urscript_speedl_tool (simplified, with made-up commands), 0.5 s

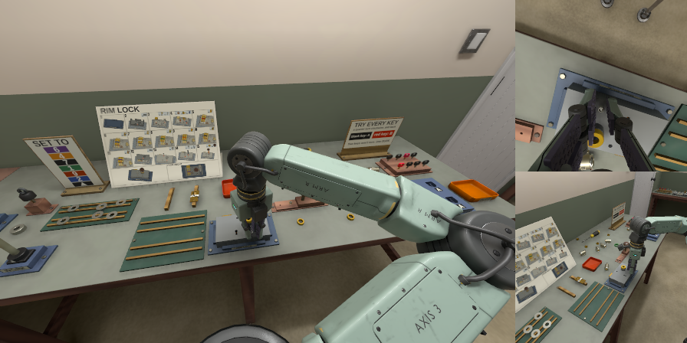R -14 435 296, 0 100 0, -88 0 -47, 14. Base. Camera 490, 0 61 79, 100 0 0

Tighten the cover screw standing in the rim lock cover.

speedl(in_tool([-0.008, -0.013, 0.000, 0.00, 0.00, -2.22]), a=5)
rq_move(226)
set_base([0.000, 0.000, 0.000])
